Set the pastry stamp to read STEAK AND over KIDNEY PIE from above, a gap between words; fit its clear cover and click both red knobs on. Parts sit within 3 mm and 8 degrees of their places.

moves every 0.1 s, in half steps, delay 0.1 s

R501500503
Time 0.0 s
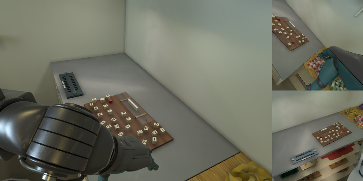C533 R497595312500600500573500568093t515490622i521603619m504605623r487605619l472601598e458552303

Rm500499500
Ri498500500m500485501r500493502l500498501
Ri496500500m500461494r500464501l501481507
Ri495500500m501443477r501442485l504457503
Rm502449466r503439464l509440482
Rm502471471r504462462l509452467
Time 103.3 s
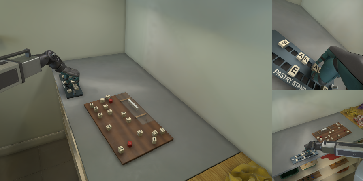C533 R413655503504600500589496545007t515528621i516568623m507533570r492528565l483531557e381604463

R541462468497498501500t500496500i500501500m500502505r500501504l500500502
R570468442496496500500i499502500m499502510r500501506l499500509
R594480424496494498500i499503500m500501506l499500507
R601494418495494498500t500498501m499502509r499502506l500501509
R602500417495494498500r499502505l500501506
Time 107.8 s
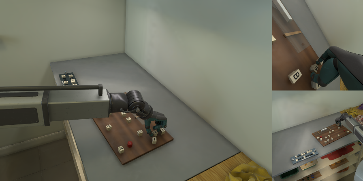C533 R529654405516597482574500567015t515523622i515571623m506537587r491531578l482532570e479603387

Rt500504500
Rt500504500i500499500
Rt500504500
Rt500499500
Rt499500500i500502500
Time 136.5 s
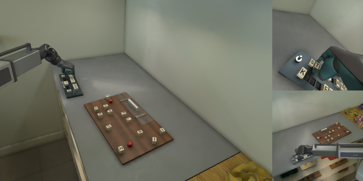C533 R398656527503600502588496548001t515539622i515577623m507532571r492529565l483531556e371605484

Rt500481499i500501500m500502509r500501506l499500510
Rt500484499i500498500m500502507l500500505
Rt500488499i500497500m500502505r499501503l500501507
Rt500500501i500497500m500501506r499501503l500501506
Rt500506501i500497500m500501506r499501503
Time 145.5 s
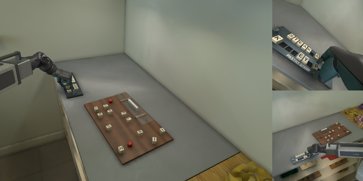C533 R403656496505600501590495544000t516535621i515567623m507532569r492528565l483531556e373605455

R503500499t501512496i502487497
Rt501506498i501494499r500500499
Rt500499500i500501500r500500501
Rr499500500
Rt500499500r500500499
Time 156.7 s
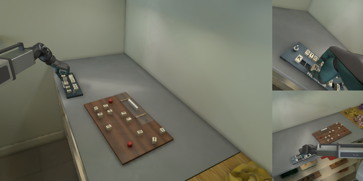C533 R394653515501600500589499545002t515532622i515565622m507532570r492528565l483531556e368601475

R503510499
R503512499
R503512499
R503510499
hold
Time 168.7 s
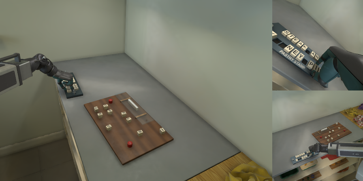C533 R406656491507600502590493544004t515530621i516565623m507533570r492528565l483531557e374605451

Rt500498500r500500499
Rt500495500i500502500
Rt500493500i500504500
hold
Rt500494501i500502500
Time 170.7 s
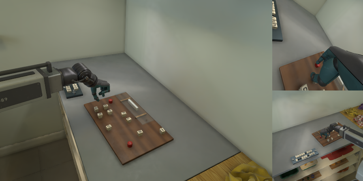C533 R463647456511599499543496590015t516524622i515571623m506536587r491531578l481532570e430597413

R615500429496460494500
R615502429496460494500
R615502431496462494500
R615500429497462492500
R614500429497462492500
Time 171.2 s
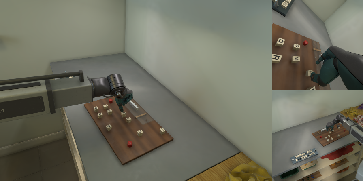C533 R497647435517599502504497600015t516524622i515571623m506536587r491531578l482532570e472597395

R614502429498462495500
R618502428498460495500
R615502431499462493500
R602502439499466493500
R589504444500470496500
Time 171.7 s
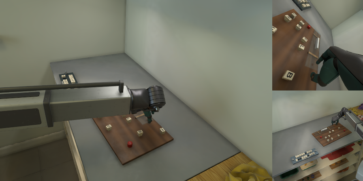C533 R524647419521598507472499596015t516524622i515571623m506536587r491531578l482532570e501597383

R561508462499480497500
R533512480499490497500
R514510493498496499500
hold
R499500502
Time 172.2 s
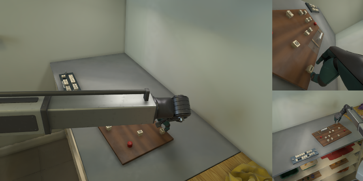C533 R539649409521597510457500590015t516524622i515571623m506536587r491531578l482532570e519599377

hold
R500498500
hold
hold
hold
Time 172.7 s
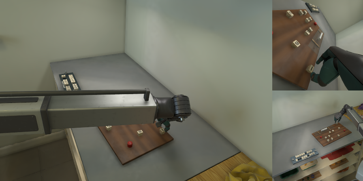C533 R538649409522597510457500590015t516524622i515571623m506536587r491531578l482532570e518598376

hold
R499500502
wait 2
R501502503
R501512503
R501520503500498500500
R500526500
R500526500
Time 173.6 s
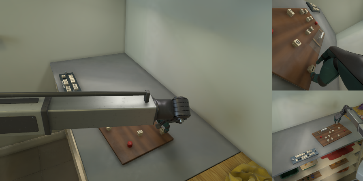C533 R539651410522597510456500590015t516524622i515571623m506536587r491531578l482532570e518600377

R500518500
hold
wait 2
Rt499503500i500499500
Rt499504500i500497500
Rt500504500
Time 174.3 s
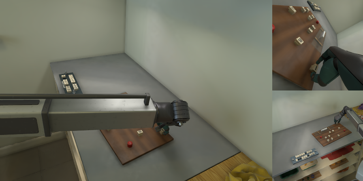C533 R538654410522597510456500590013t515525622i515570623m506536587r491531578l482532570e519603377

Rt500504500i500497500
Rt500504500i500497500
Ri500497500
Rt500504500i501496499
Rt500501500i500498500
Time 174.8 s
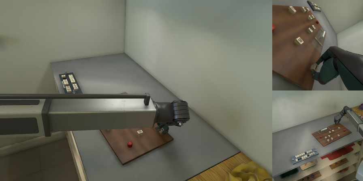C533 R538654410522597510456500590006t515530622i515566623m506536587r491531578l482532570e519603377

Rt501507498i501493499m500499498r500499498l501500499
Rt502513495i502487497m500498496r500499496l501499496
R499490502t501514495i502485497m500498496l502499496
R496472505500502500500t501515495i502485496m500498496r500499496l502499496
R475460522500508500500m500498496r500499496l502500496
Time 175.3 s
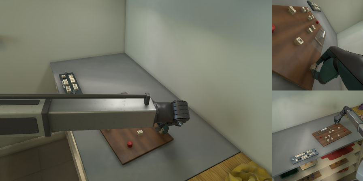C533 R538654410522597510456500590003t515532621i516565623m506535584r492530575l483531567e518603377

R439460547500518500500m500498496r500499496l501499496
R411468570500526500500m500499496r500499496l501499496
R395484582500532500500t502515495m501499496r500499496l500499496
R391496585500532500500m501499496r500499496
R390500586500532500500m500499496r500499496
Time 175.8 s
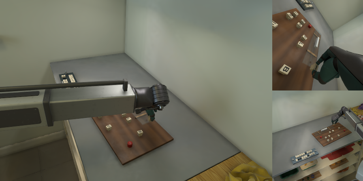C533 R522645423523597506473500596002t515532622i515564622m507532578r492529570l484530561e497595387

R390500588500532500500m500499496r500499496l501501499
R391500585502532501500
R391500585502532501500m500500497r500500497l500501499
R393500585500532500500
R392500587501532498500
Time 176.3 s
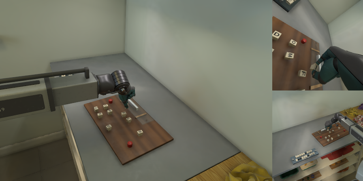C533 R493645445524597499503500600001t515532622i515564622m507531573r492528566l484530558e462595406

R390500586503534499500m500501498r500501498
R393500585502532501500
R394500584500532500500
R393500585502532501500
R393500585502532501500
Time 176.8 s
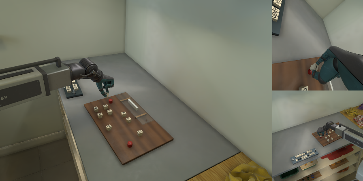C533 R461645470523597491535500594002t515532622i515564622m507533570r492529565l483531557e424595431

R392500587502534501500
R393500585502534501500
R394500584501534503500
R397500583501532503500
R396500584500532500500
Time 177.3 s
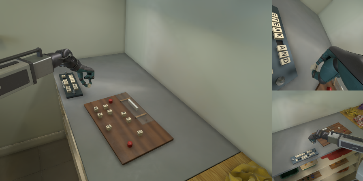C533 R435645490520597486559500581002t515532622i515564622m507533570r492529565l483531557e401595450

R396500584500532500500
R393500585501534503500
R393500585501534503500
R403506579500530500500
R410514573500528500500
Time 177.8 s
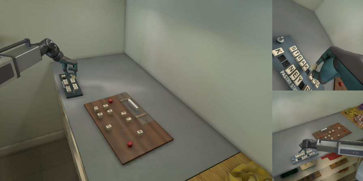C533 R406645513515597481580500560002t515532622i515564622m507533570r492529565l483531557e375595478

R431522556499522502500
R458524534501512503500
R482518516502506501500
hold
hold
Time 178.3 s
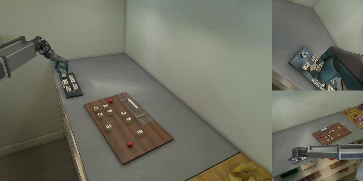C533 R390650526511597479589499545002t515532622i515564622m507533570r492529565l483531557e360600495

hold
hold
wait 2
R505498498
hold
R503500499
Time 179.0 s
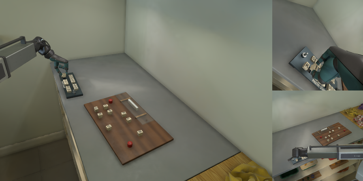C533 R390650526511597479589499545002t515532622i515564622m507533570r492529565l483531557e360600495

hold
hold
R501504498499500497500
R497508497
R497510497501500498500
R501510498
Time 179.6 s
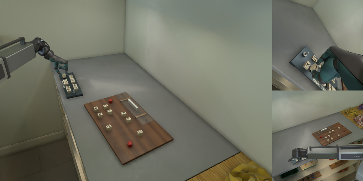C533 R389652525513597479589498545002t515532622i515564622m507533570r492529565l483531557e359601495

R502510501t503515495i502486497r500500498l501500500
R502510501
R503510499
R503512499
R503512499
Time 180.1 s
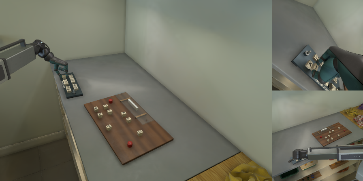C533 R389654525513597479589498545002t516532622i515565623m507533570r493529564l483531556e359604494

R502512501
hold
hold
Rt502513495
Rt501506498i501493499r500500499
Rt500499500i500501500r500500501
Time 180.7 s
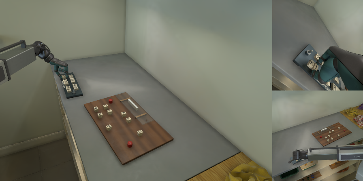C533 R389656525513597479589498545002t516532622i515565623m507533570r493529564l483531556e359605495

Rr499500500
Ri500501500r500500499
Rt500499500i500501500r500500499
Rt500498500i500501500
Rt500494500i499505500m500500502r500500501l500500501
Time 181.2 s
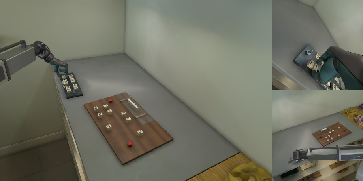C533 R389656525513597479589498545004t515531622i515567623m507533570r493528565l483531557e359605495

Rt500493500i500504500m500500506r499500503l499500502
Rt500493500i500502500m500500509r499502509l499501507
Rt500495500m499502510l500500508
R503488497t500498500m499502506r499502508l500501510
R507470494500498500500t500501500m500501504r500501505l500501508
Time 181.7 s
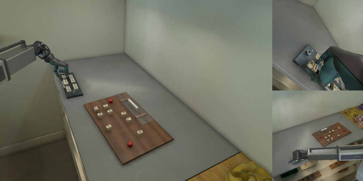C533 R389656525513597479589498545014t515523621i515571623m507533579r492530572l482531563e359605495

R527456470502484501500m500501503r500501503l500501502
R554454434505464504500m500501503l500501502
R576468405506450507500m500501503l500501502
R587484395506444507500m500501503
R592494390506440507500m500501502
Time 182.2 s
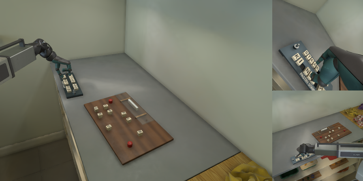C533 R399647513515598485577499564014t515524621i515571623m507535584r492531578l482532569e369597475

R594498389507438510500
R594500389505438509500
R594500389503438508500
R594500389502438510500
R595500392500438511500
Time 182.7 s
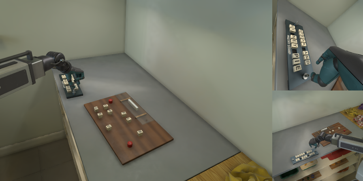C533 R423647485512599497531499595014t515524621i515571623m507536586r492532578l482532570e400596436

R595498392500438511500
R592500395498438510500
R587500401498442510500
R582502406496444509500
R564506428495456506500
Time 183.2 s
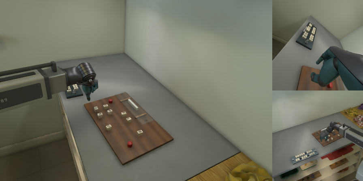C533 R447647456504600502477499597014t515524621i515571623m507536586r492532578l482532570e435596413

R543514454495470506500
R522514477494484504500
hold
hold
hold
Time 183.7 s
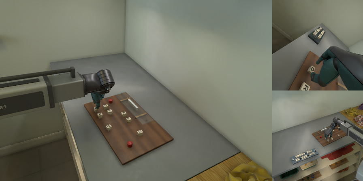C533 R456649444500600500455500589014t515524621i515571623m507536586r492532578l482532570e451598408

hold
hold
R501502503
hold
hold
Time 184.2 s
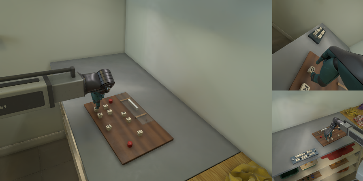C533 R456649445500600500455500589014t515524621i515571623m507536586r492532578l482532570e451598409

R500502500
R500510500
R500520500
R502526501
R503526499
R503516499
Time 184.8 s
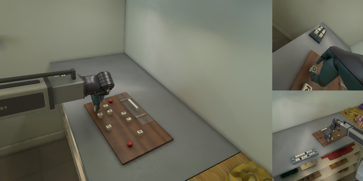C533 R456652445500600500455500589014t515524621i515571623m507536586r492532578l482532570e451601409

hold
R500500500500498500500
hold
R502500501
hold
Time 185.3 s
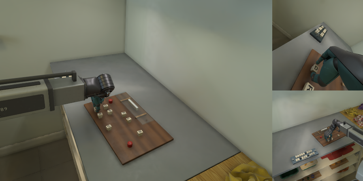C533 R456654445500600500454500589014t515524621i515571623m507536586r492532578l482532570e451602409

hold
Rt500504501i500497500
hold
Rt500504500i500496500
Rt500505500i500496500
Rt500505500i501495500
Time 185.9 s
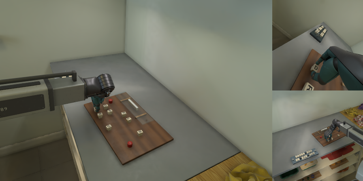C533 R456654445500600500454500589009t515528622i515567623m507536586r492532578l482532570e451602409

Ri501495499
Rt500503499i500497500
Rt501508497i501492499m500499498r500499497l501500499
Rt502514495i502486497m500498496r500499496l501499496
R502498501t501514494i502484496m500498496r500499496
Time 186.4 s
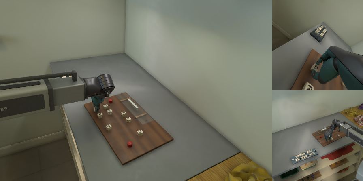C533 R456654445500600500454500589004t515531622i516564623m507535585r492531577l482532569e451602409

R499484502500502500500t501516495i502484496m500498496r500499496l501499496
R493466510500508500500m500498496r500499496l502500496
R468458541500524500500m500499496r500499496
R441462572500542500500m500499496r500499496l501500496
R420476593500554500500m500499496r500499496l500499496
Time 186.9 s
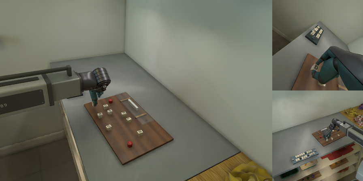C533 R452648451500600499465501594002t515531622i515564622m507533579r492530572l484531562e447597411

R414490602503560499500m500499496r500499496l500499496
R413498605503562499500m500499496r500499496l500500497
R413500603503564499500m500500496r500500496
R413500603502564501500
R413500603502562501500
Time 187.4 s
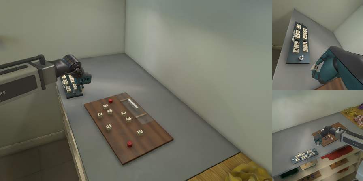C533 R429646477500600499520501598002t515531622i515564622m507532573r492528566l483531557e416595427

R413500605501562498500t502515495m500501498r500500497
R413500605501562498500
R413500605503562499500
R413502603503562499500
R424510591503556499500
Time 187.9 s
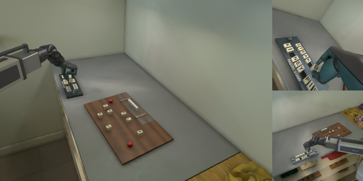C533 R405646505500600499570500572002t515531622i515564622m507533571r492529564l483531557e385595455

R436516578502548501500
R455522556502534501500
R476520533500520500500
R492512514
hold
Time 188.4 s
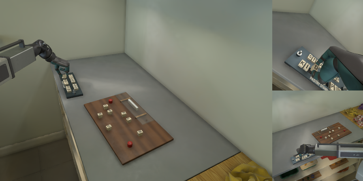C533 R392650521501600500589500546002t515531622i515564622m507533571r492528564l483531557e366599480

hold
R503500499
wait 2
R503500499
hold
R503500497
R503498497500502500500
hold
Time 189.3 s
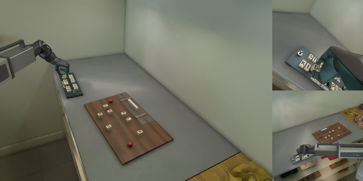C533 R392650521500600500589500546002t515531622i515564622m507533571r492528564l483531557e366599480

hold
hold
R503502499
R501506498502500501500
R502510496
R502512496
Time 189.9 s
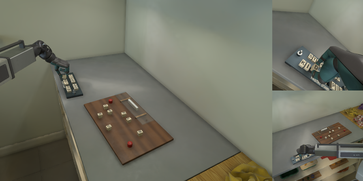C533 R392651520500600501589499545002t515531622i515564622m507533571r492528564l483531557e366600479

R503512499500502500500
R502512501
R502510501500500500500
R503510499
R503510499
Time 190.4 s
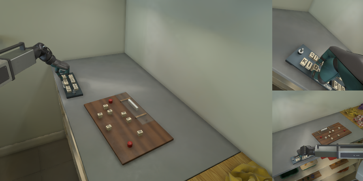C533 R392654520500600501590499545002t515531622i515564622m507533571r492528564l483531557e366602479

R503512499
R500510500
hold
R503500499
hold
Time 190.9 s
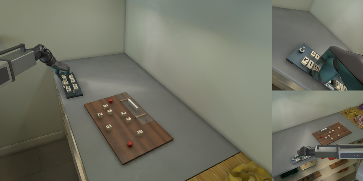C533 R392656520500600501589499545002t515531622i515564622m507533571r492528564l483531557e366604479

hold
Rt501508498i501492499r500500499
Rt499500500i500501500r500500499
Rt500499500r499500500
Ri500501500r499500500
Rt500499500r500500499
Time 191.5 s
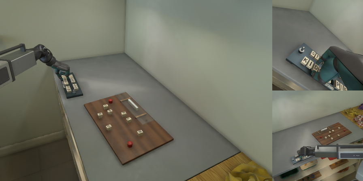C533 R392656520500600501589499545004t515530622i515565623m507533571r492528565l483531557e366604479

Rt500499500i500501500r500500499
Rt500494500i499505500m500500501r501500500l500500501
Rt500493500i499506500m500501503r500501505l500500502
Rt500493500i500504500m500500508r499501506l500500508
Ri500501500m500502512l500500508
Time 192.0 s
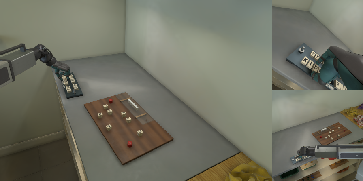C533 R392656520500600501589499545011t515526622i515570623m507533572r493529566l483531557e366604479

R502490501t500499500r499501504
R502470501t500502500m499503505r500501503l500501504
R503458499m499501503r500501503
R503456499m500501503r500501503
R503468499r500501503l500501502
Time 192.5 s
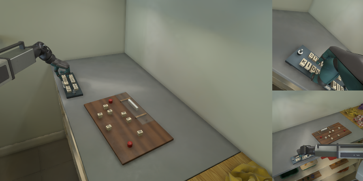C533 R392650520500600501589499545014t515524622i515571623m506536585r492531575l482531566e366598479

R502484501l500501502
Rr500500502l500501504
hold
hold
Rt500499500i500502500m499501501
Rt500492501i501510500m499506511
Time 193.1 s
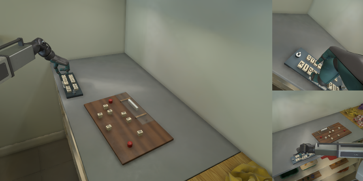C533 R392647520500600501589499545014t515524622i515571623m507536586r492531579l482532570e366596479

Rt499480502i503521499m498523528
Rt500472501i506527497m499545534
Rt500474499i506523496m501555524
Ri506513497m502546509
Rm501527500
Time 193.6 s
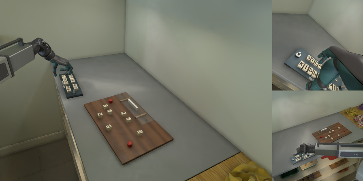C533 R392647520500600501589499545085t515494623i521601620m505587624r492531579l482532570e366596479

hold
hold
R515492491t500503500i500497501m500495500
R532486482t500507500i500494502m500491500
R563488463500498500500t500510500i500491503m500488501
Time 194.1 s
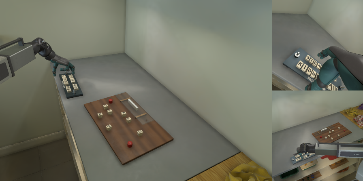C533 R394646519500600501590499545093t515492622i524602620m506602623r492531579l482532570e367596479

R590496446t500510499i500490502m500489500
R608500437500498500500t500510500i500489502m500489500
R616500434500496500500t500510500i500490501m500489500
R618500433t500510500i500490501m500489500
R616500432500498500500t500508500i500490500m500489500
